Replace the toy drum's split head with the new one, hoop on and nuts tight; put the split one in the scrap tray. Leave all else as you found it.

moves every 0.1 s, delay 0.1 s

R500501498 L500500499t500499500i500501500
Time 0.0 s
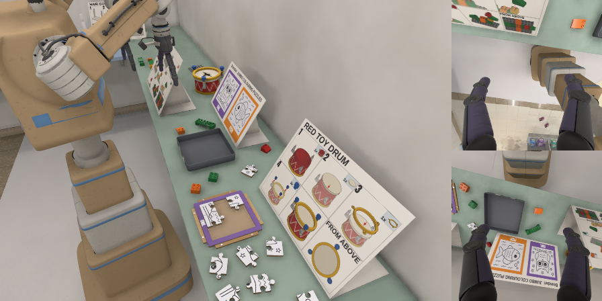C539 R443612505500600500449500586126t500426646i500574647e451535453 L390620558500600500551500414126t500575646i500426647e349537587

R501500495 L500499500500493500500t500488500i500512500e499495498
R504500490500501500500e506493491 L500498501500483500500e497491496
R510499480500502500500e512486480 L500496503500470500500t500489500i500511500
R517498468500503500500e518480469 L501494505500458500500t500493500i500510500e495489495
R523497458500504500500e521476459 L502493506501452500500t500494500i500511500e496489495
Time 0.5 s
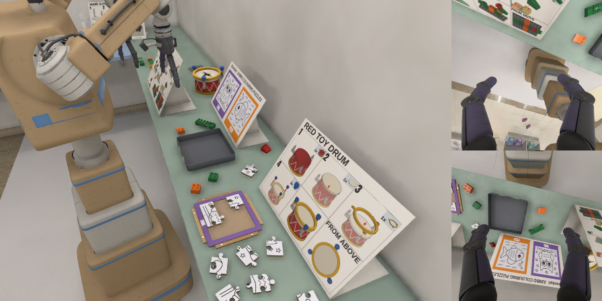C539 R447612497500600500451500587126t500426646i500574647e456530445 L390619560500600499581500442104t500561646i500440647e347533586

R526496451500504500500e522480453 L502493506501450500500t500495500i500511500e497493497
R527496447500504500500e524487450 L501494506500450500500t500494500i500511500e496497499
R528496447500505501500e523493449 L501494506500450500500t500493500i500511500
R529495446499505501500 L502493507500448500500t500493500i500511500
R529496446499505500500 L502493507501448500500t500492500i500511500
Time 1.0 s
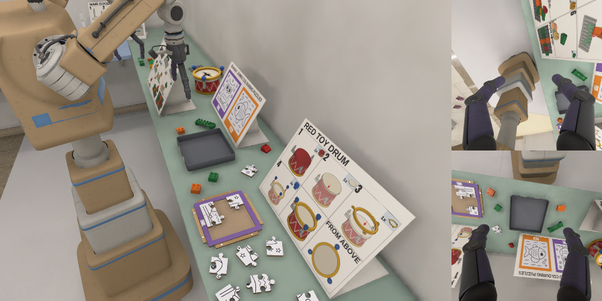C539 R460610474500600501458499591126t500426646i500574647e466524424 L391615563500600500598500520080t500552646i500455647e345531585

R528496448499505500500 L501493506501449500500t500492500i500512500e498494497
R528496448499505500500e502496451 L501493506500450500500t500492500i500512500e497490494
R526496451499504500500e496493455 L501493507500450500500t500492500i500512500e497492495
R524496455499504500500e495497460 L501493507500449500500t500490500i500506500e499496498
R519497465499503500500 L501493508500448500500t500488500i500505500e499498499
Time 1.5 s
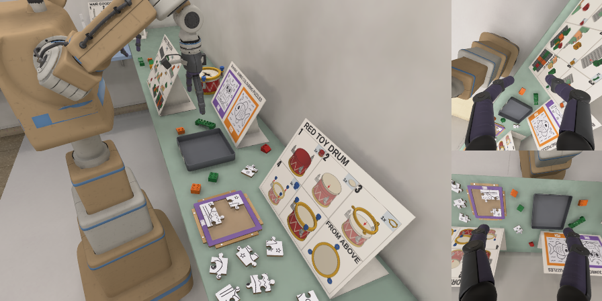C539 R476607445499600501466499594126t500426646i500574647e470523392 L392611568500600500534500594049t500538647i500473647e343529584

R512499477499502499500 L501494507500449500500t500488500e499497498
R506499488 L500494507500449500500t500496499i500509498e499492495
R501500495 L501493507500450500500t500485495i500525491e499492495
L501494507500455500500t500493498i500509497e500495497
L500496505500465500500t500499501i500493502
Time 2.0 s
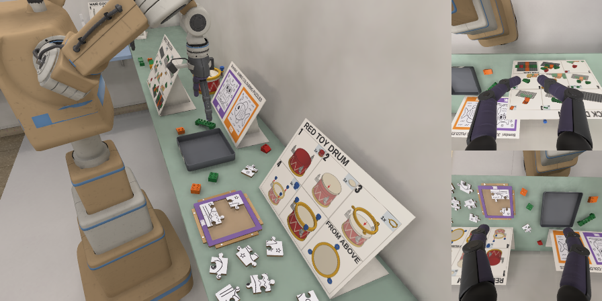C539 R479606439500600500468500595126t500426646i500574647e469523387 L394607571500600500454500589018t500523644i500488643e342527582

L500498503500478500500
hold
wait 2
L499500499
hold
hold
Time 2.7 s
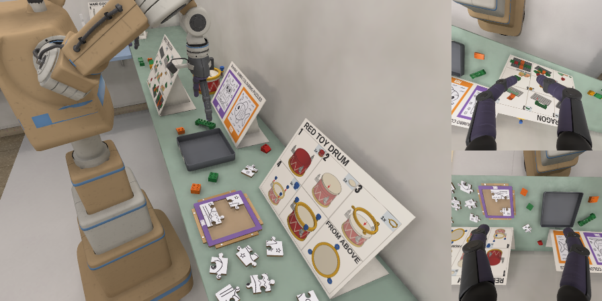C539 R479606439500600500468500595126t500426646i500574647e469523387 L394606573500600500432500574033t500525646i500476647e342526582

R499501499 L498501498
hold
hold
R499501499
B500503497
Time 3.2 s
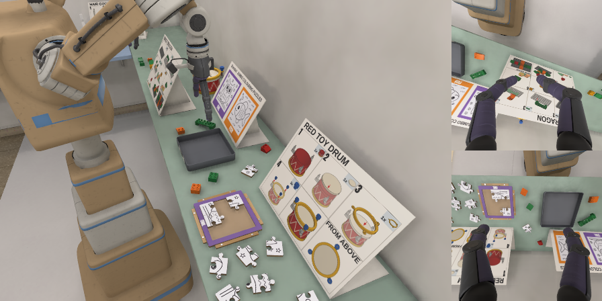C539 R479606439500600500468500595126t500426646i500574647e469523387 L393606572500600500433500574033t500525646i500476647e342527582

B501510489
B503521477
B505531465
B506540455
B507549446
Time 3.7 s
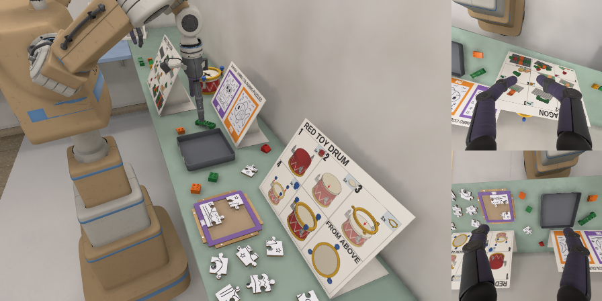C539 R473606440500600500477500597126t500426646i500574647e457523389 L400606581500600500440500580033t500525646i500476647e349527596

B509557437
B511561432
B512566426
B512569423
B512568425
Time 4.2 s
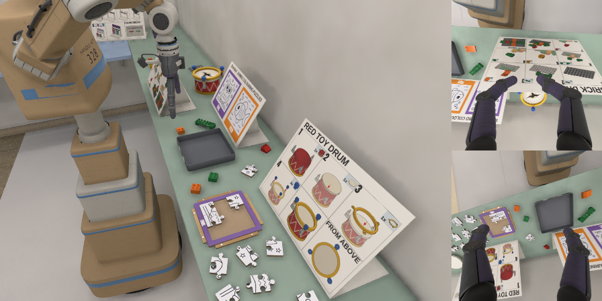C539 R455606446500600500502500600126t500426646i500574647e428523401 L420606601500600500462500592033t500525646i500476647e375527628

B512568424
B511566426
B510561432
B509553442
B507545450
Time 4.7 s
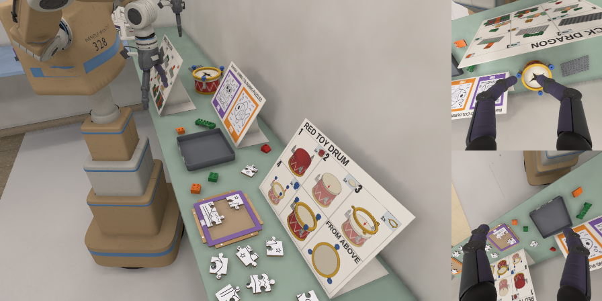C539 R441606457500600500525500597126t500426646i500574647e406523417 L443606615500600500484500599033t500525646i500476647e402527650

B505537459
B504527470
B502516482
hold
hold
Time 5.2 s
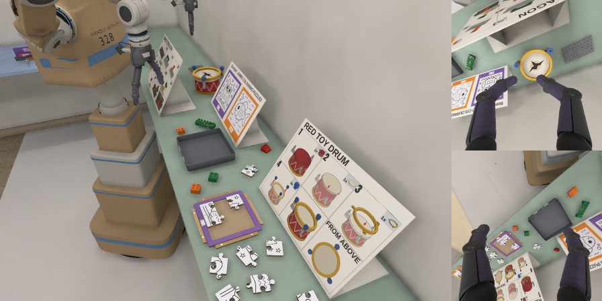C539 R435606462500600500536500593126t500426646i500574647e394523428 L455606620500600500496500600033t500525646i500476647e422527660

hold
hold
L503506503500501500500
L507512505
L515522509500503500500
